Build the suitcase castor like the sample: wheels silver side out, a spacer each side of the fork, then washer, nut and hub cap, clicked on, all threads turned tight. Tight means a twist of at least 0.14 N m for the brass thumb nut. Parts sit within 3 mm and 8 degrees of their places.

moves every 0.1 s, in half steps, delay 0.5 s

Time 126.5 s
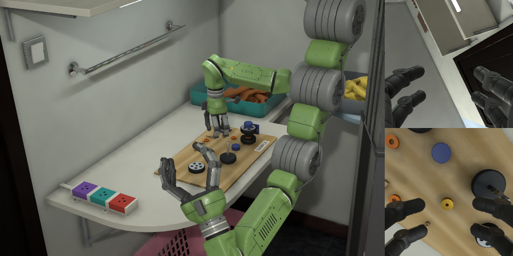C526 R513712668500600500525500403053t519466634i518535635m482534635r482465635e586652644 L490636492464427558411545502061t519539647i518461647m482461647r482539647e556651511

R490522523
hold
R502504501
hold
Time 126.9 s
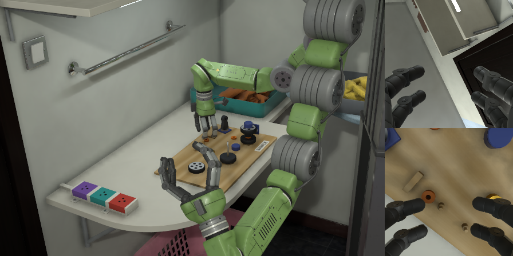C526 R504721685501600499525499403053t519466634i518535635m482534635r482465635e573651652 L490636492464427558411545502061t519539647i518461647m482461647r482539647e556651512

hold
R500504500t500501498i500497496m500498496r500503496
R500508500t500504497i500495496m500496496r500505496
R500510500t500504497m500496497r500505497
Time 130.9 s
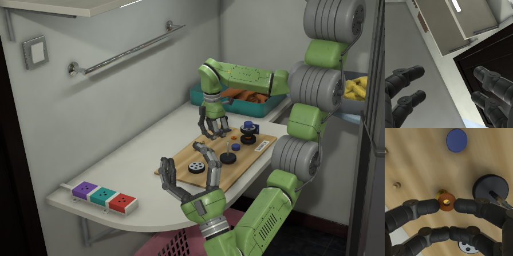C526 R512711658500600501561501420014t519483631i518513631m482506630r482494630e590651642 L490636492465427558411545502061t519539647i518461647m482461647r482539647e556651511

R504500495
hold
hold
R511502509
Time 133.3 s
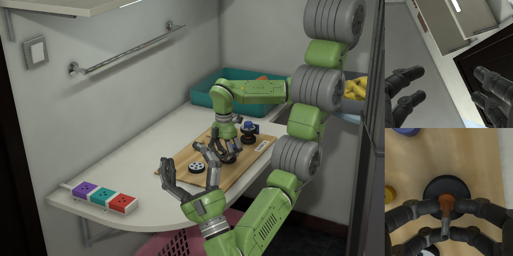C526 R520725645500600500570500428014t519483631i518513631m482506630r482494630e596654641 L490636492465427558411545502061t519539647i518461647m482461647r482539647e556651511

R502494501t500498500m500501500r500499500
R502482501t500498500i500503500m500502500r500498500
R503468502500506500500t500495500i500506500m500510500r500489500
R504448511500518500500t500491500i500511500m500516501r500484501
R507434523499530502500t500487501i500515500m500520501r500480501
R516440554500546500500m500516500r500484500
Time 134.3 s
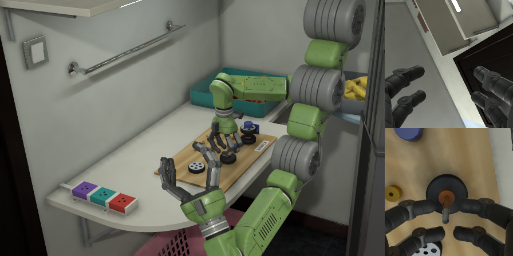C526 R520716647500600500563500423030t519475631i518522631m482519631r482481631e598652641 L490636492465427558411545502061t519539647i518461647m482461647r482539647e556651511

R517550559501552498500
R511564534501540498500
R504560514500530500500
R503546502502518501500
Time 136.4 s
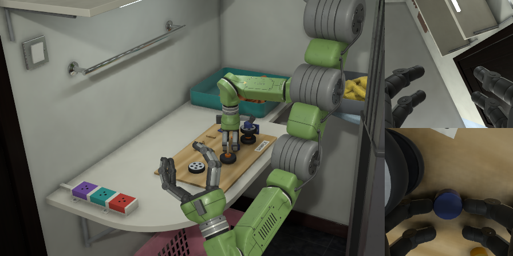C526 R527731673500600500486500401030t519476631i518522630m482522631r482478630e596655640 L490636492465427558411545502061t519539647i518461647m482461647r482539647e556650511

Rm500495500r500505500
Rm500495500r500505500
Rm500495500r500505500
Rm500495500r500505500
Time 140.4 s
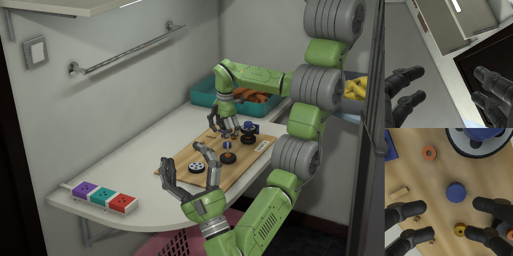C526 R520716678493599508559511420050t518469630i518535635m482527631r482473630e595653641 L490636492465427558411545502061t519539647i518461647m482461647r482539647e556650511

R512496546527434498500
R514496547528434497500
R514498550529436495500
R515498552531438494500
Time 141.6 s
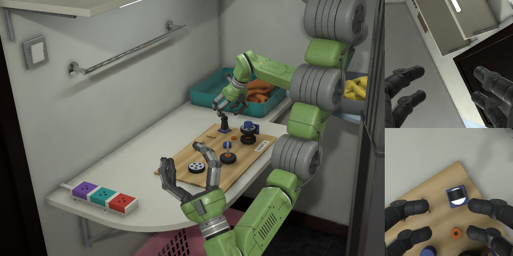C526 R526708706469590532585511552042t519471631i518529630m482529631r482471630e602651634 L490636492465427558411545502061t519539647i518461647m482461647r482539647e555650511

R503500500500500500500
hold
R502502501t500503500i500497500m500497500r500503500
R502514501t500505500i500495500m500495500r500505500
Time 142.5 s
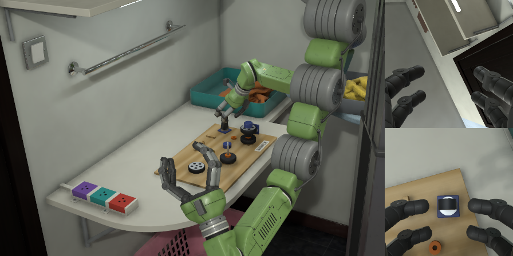C526 R527715709465587536572500569041t519471631i518528630m482528631r482472630e602652633 L490636492465427558411545502061t519539647i518461647m482461647r482539647e555650511

R502510501t500504500i500495500m500495500r500505500
Rt500504500i500495500m500495500r500505500
Rt500504500i500495500m500495500r500505500
Rt500504500i500495500m500495500r500505500
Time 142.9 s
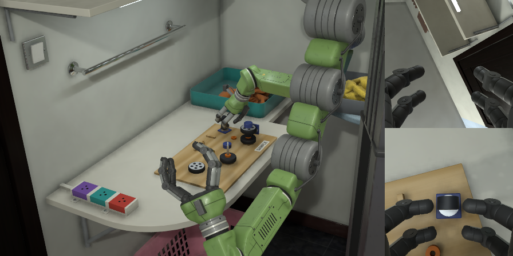C526 R526721709465587536572499570030t519476631i518522630m482522631r482478630e602653633 L490636492465427558411545502061t519539647i518461647m482461647r482539647e555650511

Rt500499499i500501500m500495500r500505500
Rm500495500r500505500
Rm500495500r500505500
Rm500495500r500505500
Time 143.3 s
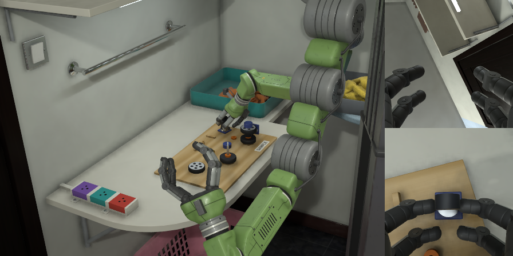C526 R526724709465587536572499570020t519480631i518517630m482516631r482484630e602654634 L490636492465427558411545502061t519539647i518461647m482461647r482539647e555650511

Rm500495500r500505500
Rt500506499i500495498m500496498r500504498
Rt500512496i500486493m500488492r500511492
Rt500503500i500498500m500497499r500502499
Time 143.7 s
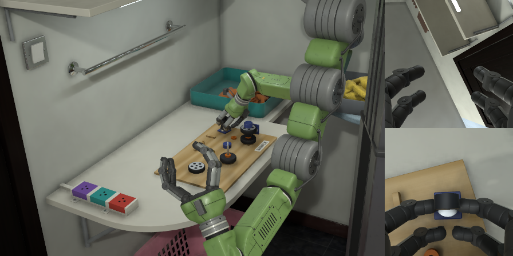C526 R526724709465587536572499570020t519480630i518517631m482510631r482490631e602654634 L490636492465427558411545502061t519539647i518461647m482461647r482539647e555650511

Rt500507497i500490495m500490495r500510495
R502498501t500512494i500483490m500484489r500516490
R502486501499502502500t500513492i500481488m500482487r500518487
R502472501499506502500t500512494i500482490m500483489r500517490
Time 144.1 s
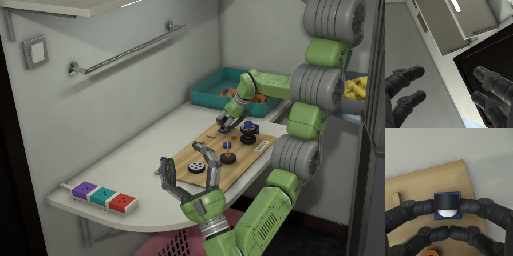C526 R526724709465587536572499570019t519481630i518516631m482506631r482493631e602654634 L490636492465427558411545502061t519539647i518461647m482461647r482539647e555650511

R503476502t500508496i500487494m500489494r500511494
hold
hold
hold
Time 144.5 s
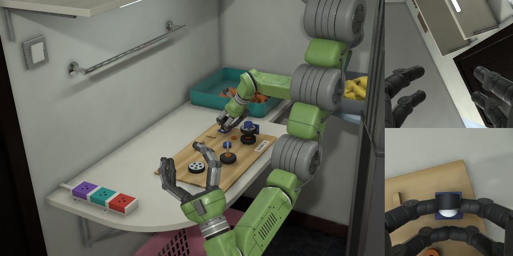C526 R526724709465587536572500570017t519483631i518517631m482505630r482495630e602654634 L490636492465427558411545502061t519539647i518461647m482461647r482539647e555650511

R500482497495522506500
R501464493491544511500
R500458484489558514500t500509495m500488492r500512493
R500466474489564517500t500510494i500484491m500486491r500514491
R500474467491568518500t500512494i500482490m500484489r500516490
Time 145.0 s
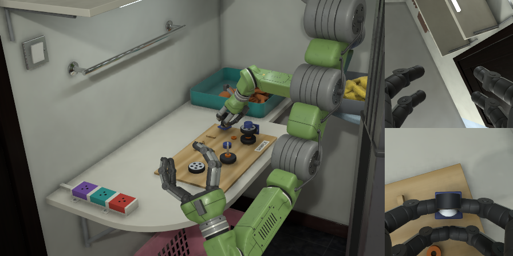C526 R526720709466587537574500568017t519483631i518517631m482505631r482495630e602653633 L490636492465427558411545502061t519539647i518461647m482461647r482539647e555650511

R502482466492570519500t499513492i500480488m500482487r500517488
R500488467493568522500t499514492i500478487m500480486r500519487
R500492467494568523500t500515490i500476485m500478484r500521485
R500492467496568525500
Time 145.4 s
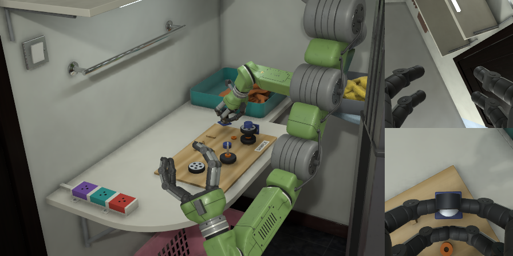C526 R526714707471586541591510541017t519483631i518517631m482505631r482495630e604652633 L490636492465427558411545502061t519539647i518461647m482461647r482539647e555650511

R499494469499568524500m500479484
R499494469500566526500
R499494469502566527500
R501494470503566528500
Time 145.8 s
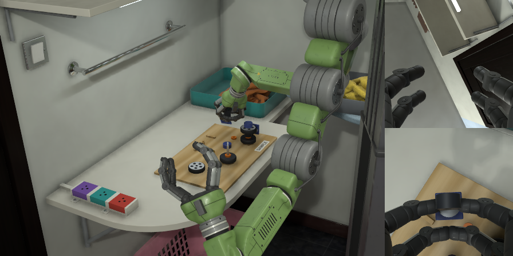C526 R526710700481585549596525493017t518484631i518517631m482505631r482495630e607652635 L490636492465427558411545502061t519539647i518461647m482461647r482539647e555650511

R500492472505566529500
R500492472506564531500
R500494472508564532500
R501494473511564531500
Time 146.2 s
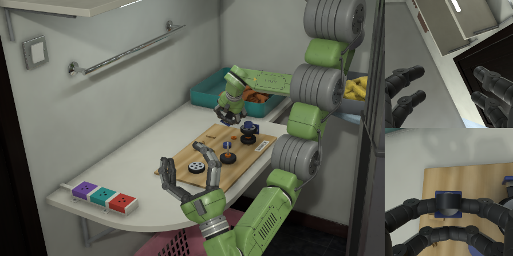C526 R526709694490583555580539455017t519484631i518517631m482505631r482495630e606653637 L490636492465427558411545502061t519539647i518461647m482461647r482539647e555650511

R501494473512562533500
R501494473514560534500
R500494472514560534500
R500492472517560534500
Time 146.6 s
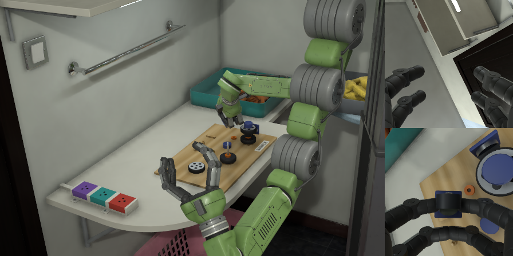C526 R526707688499580560541555427017t519484631i518517631m482505631r482495630e603654640 L490636492465427558411545502061t519539647i518461647m482461647r482539647e555650511

R500492472518560535500
R500494472520558536500
R500494472523556536500
R501494470524556537500
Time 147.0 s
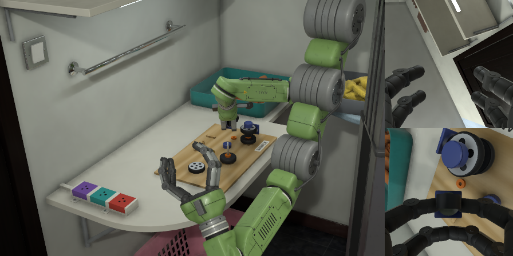C526 R526706682509575565493566425017t519484631i518517631m482505631r482495630e598655641 L490636492464427558411545502061t519539647i518461647m482461647r482539647e555650511

R501492470526554538500
R502492468527552540500
R500492467529552538500
R500494464530550539500i501476485
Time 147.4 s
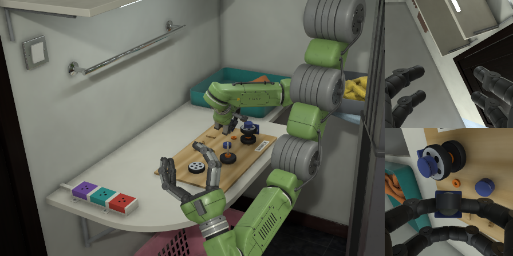C526 R526704675519570569447567447017t519484631i518517631m482505631r482495630e591655641 L490636492465427558411545502061t519539647i518461647m482461647r482539647e556650511

R499492463530550539500i501476485
R501490463531546538500i501476485
R503490464531540535500i501477485
R504498470526534528500i502477485
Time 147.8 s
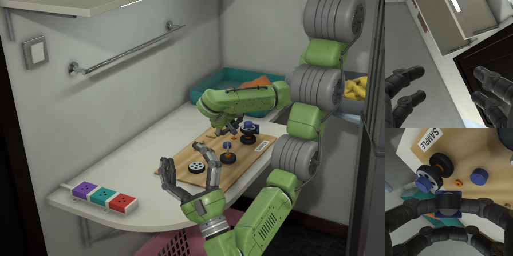C526 R526703669528563572417553486017t519484631i518517631m482505631r482495630e584655639 L490636492465427558411545502061t519539647i518461647m482461647r482539647e556650511

R503504474521528525500i502477485
R502510484516520518500i502477485
R502514494510512513500i502477485
R503510500505506507500t499514491i502479487m500481486r500519487
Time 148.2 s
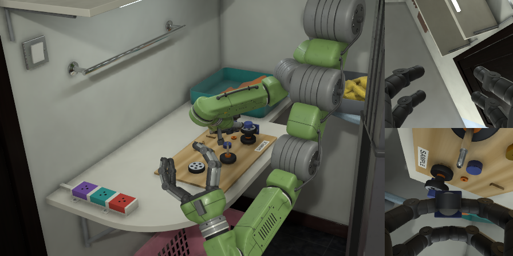C526 R526701661538556574408526528017t519484631i518517631m482505631r482495630e574645635 L490636492465427558411545502061t519539647i518461647m482461647r482539647e556650511

Rt499510494i502484491m500486491r500514492
Rt499508495i502487493m500489493r500511494
Ri502487493
R502500501i502487493m500489493
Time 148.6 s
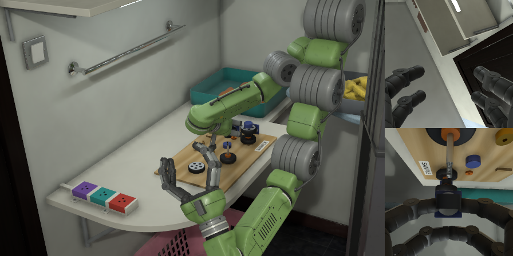C526 R526702655544550575413502549017t519484631i518517631m482505631r482495630e565639631 L490636492464427558411545502061t519539647i518461647m482461647r482539647e556650511

R502504501i502488493
R502510501i502488493
R500512500i502488493
R500510500500498500500i502487493
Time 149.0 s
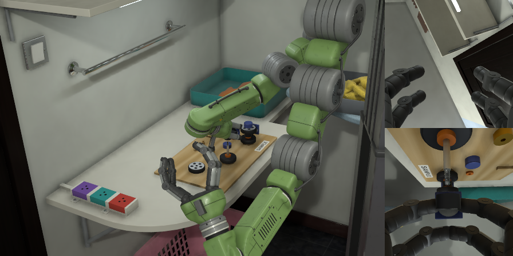C526 R526702655544550575414500551017t518483631i518517632m482505631r482495631e565639631 L490636492465427558411545502061t519539647i518461647m482461647r482539647e556650511

R502510501i502487493
R504512501i502487493
R503512500i502487493
R502512501i502487493
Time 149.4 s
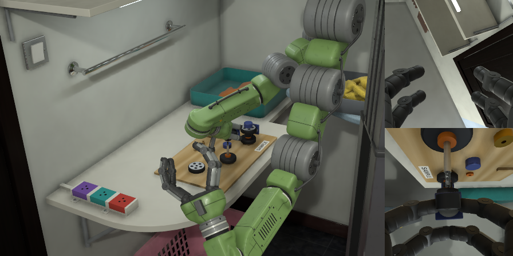C526 R526704655544550575414500551017t518483631i518517631m482505631r482495631e565640631 L490636492465427558411545502061t519539647i518461647m482461647r482539647e556650511

R500510503i502487493e494502498
R502510501i502487493
R503510502i502487493
R504512501i502487493
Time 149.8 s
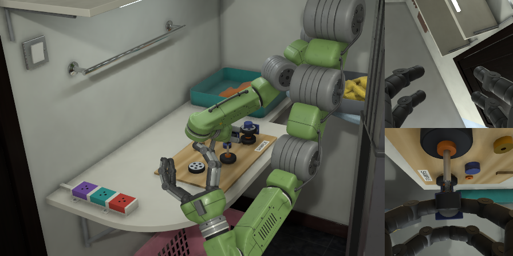C526 R526706654544549575413500550017t518483631i518517632m482505631r482495631e565642631 L490636492465427558411545502061t519539647i518461647m482461647r482539647e556650511

R502510501i502487493
R502510501i502487493
R502512501i502487493
R502512501i502487493
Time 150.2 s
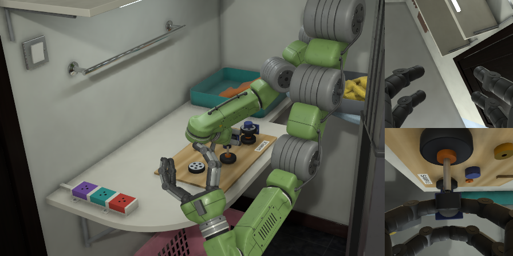C526 R526709654544549575413500550017t518483631i518517632m482505631r482495631e564643630 L490636492465427558411545502061t519539647i518461647m482461647r482539647e556650511

R502510501i502487493
R503510502i502487493
R502512501i502487493
R502512501i502487493
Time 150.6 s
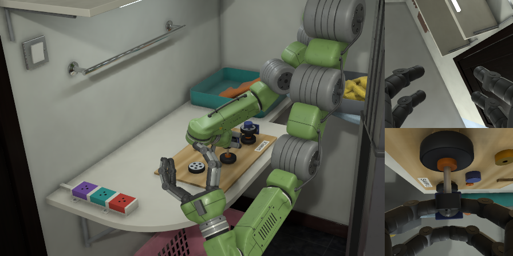C526 R526711654544549575413500550017t518483631i518517632m482505631r482495631e564645630 L490636492465427558411545502061t519539647i518461647m482461647r482539647e556650511

R502510501i502487493
R502510501i502487493
R503510502i502487493
R504512501i502487493
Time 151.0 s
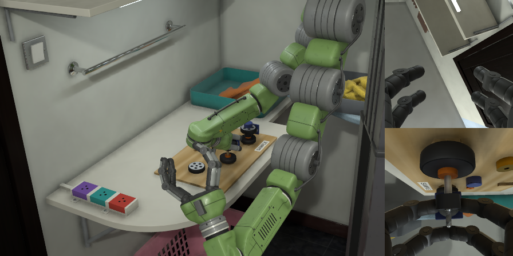C526 R526714654544549575413500550017t518483631i518517632m482505631r482495631e563646630 L490636492465427558411545502061t519539647i518461647m482461647r482539647e556650511

R503512500i502487493
R502508501i502487493
R502504501i502487493
Ri502487493
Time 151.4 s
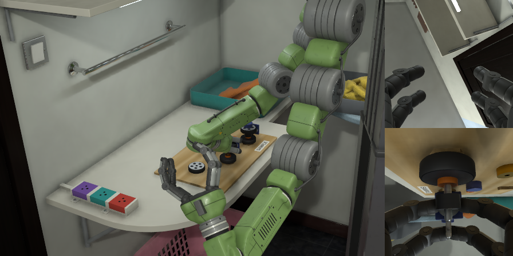C526 R526716654544549575413500550017t518483631i518517632m482505631r482495631e562648630 L490636492465427558411545502061t519539647i518461647m482461647r482539647e556650511

Ri502487493
Ri502487493
Ri501487493
Rt500505498i501493497m500493497r500506497
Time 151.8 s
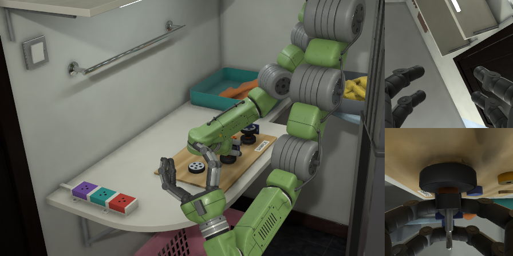C526 R526719654544549575413500550017t518483631i518517632m482505631r482495631e562648629 L490636492465427558411545502061t519539647i518461647m482461647r482539647e556650511

R503498502t500501500i500499500m500499500r500501500
Rt500499500i500501500m500501500r500499500
R502496501t500498500i500502500m500501499r500499499
R502490501498500499500t500497500i500502500m500502499r500499499
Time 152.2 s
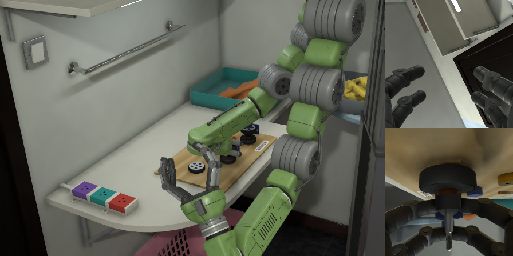C526 R526719654543550575413500550017t518483631i518517631m482505631r482495631e562648629 L490636492465427558411545502061t519539647i518461647m482461647r482539647e556650511

R502476501496498499500t500497499i500503499m500502499r500498499
R503470515487496497500t500494499i500507499m500511499r500489499
R506470541474490497500t500490499i500511499m500518499r500482500
R509476566461482495500t500494500i500508500m500516500
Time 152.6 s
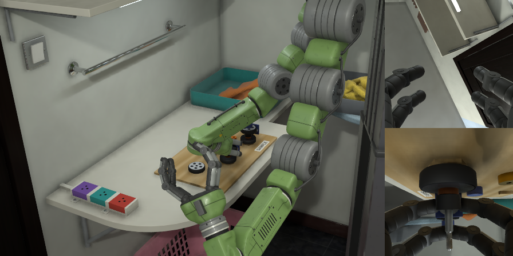C526 R526718654543550575413500550019t518482631i518518632m482507632r482493632e562648630 L490636492465427558411545502061t519539647i518461647m482461647r482539647e556650511

R511484580451474494500t500499500i500503499
R510490584448470495500i500498500r500496500
R511494580447466496500i500498500m500501500
R509496576447462499500e553496517
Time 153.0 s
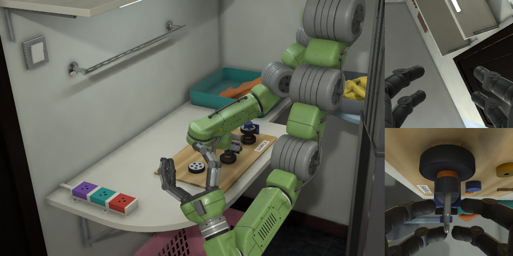C526 R526714656543554572412505548029t518477631i518523631m482513631r482487630e565647631 L490636492465427558411545502061t519539647i518461647m482461647r482539647e556650511

R509496576449460503500e541492509
R509496576451460507500e526492505
R510498577453458508500e509494507
R508510573456458511500e494498513
